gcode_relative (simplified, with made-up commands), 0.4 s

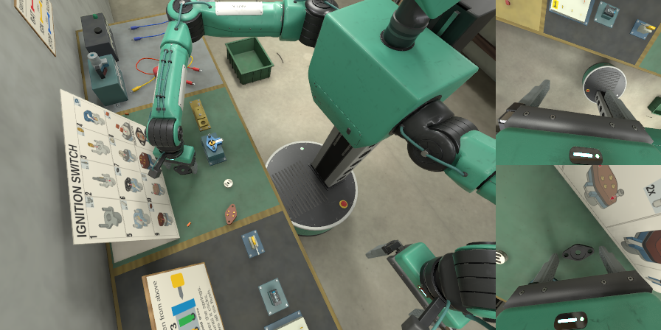R 634 -124 21, 0 0 -100, 77 -64 0, 80. L 372 423 255, 0 0 -100, 0 -100 0, 110. Base. Camera 631 279 765, -24 -37 -90, -87 49 3

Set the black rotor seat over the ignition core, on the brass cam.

T1 G91 G1 X-0.2 Y0.2 Z-5.8 A0.0 B0.3 C0.2 S62.5
